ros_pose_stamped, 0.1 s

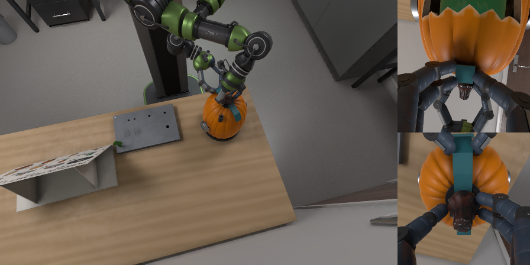R 480 187 251, 0 -1 -100, -40 92 0, 36, tips 0 -28 145, 12 24 146, -12 25 146. L 406 160 217, 91 22 -34, -23 97 0, 18, tips 0 20 145, 12 -17 145, -12 -15 146. Base. Camera 851 -20 959, -35 9 -93, 23 97 1
right_pose: {position: {x: 0.4804, y: 0.1872, z: 0.2514}, orientation: {x: 0.206, y: -0.979, z: 0.002, w: 0.002}}
right_gripper: {position: 0.0360}
right_thumb: {thumb_x: 0.0000, thumb_y: -0.0284, thumb_z: 0.1447}
right_index: {index_x: 0.0115, index_y: 0.0241, index_z: 0.1459}
right_middle: {middle_x: -0.0115, middle_y: 0.0252, middle_z: 0.1463}
left_pose: {position: {x: 0.4061, y: 0.1602, z: 0.2169}, orientation: {x: -0.096, y: 0.813, z: 0.068, w: 0.570}}
left_gripper: {position: 0.0183}
left_thumb: {thumb_x: 0.0000, thumb_y: 0.0196, thumb_z: 0.1453}
left_index: {index_x: 0.0115, index_y: -0.0171, index_z: 0.1454}
left_middle: {middle_x: -0.0115, middle_y: -0.0145, middle_z: 0.1458}
base: {forward: 0.0000, left: 0.0000, turn_left: 0.000}

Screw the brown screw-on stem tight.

right_pose: {position: {x: 0.4802, y: 0.1877, z: 0.2516}, orientation: {x: 0.202, y: -0.979, z: 0.002, w: 0.002}}
right_gripper: {position: 0.0228}
right_thumb: {thumb_x: 0.0000, thumb_y: -0.0294, thumb_z: 0.1447}
right_index: {index_x: 0.0115, index_y: 0.0251, index_z: 0.1459}
right_middle: {middle_x: -0.0115, middle_y: 0.0262, middle_z: 0.1463}
left_pose: {position: {x: 0.4071, y: 0.1599, z: 0.2165}, orientation: {x: -0.096, y: 0.813, z: 0.068, w: 0.570}}
left_gripper: {position: 0.0167}
left_thumb: {thumb_x: 0.0000, thumb_y: 0.0206, thumb_z: 0.1453}
left_index: {index_x: 0.0115, index_y: -0.0181, index_z: 0.1454}
left_middle: {middle_x: -0.0115, middle_y: -0.0155, middle_z: 0.1458}
base: {forward: 0.0001, left: 0.0000, turn_left: 0.000}
